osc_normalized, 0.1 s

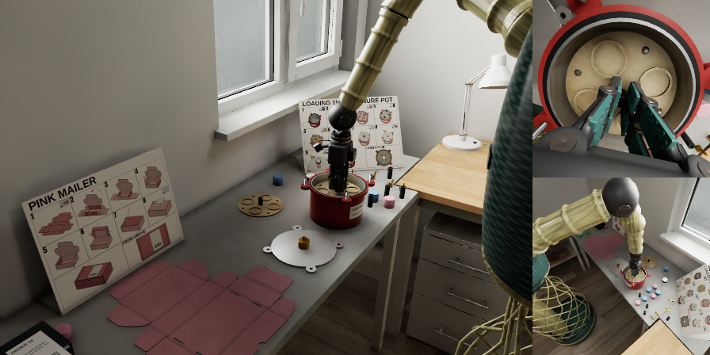R 603 -496 124, -1 0 -100, -5 -100 0, 11. Base. Camera 236 839 810, 38 -81 -44, -91 -42 0

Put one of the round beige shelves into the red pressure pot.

[0.000, -0.001, -0.056, 0.000, 0.000, 0.000, 0.88, 0.000, 0.000, 0.000]
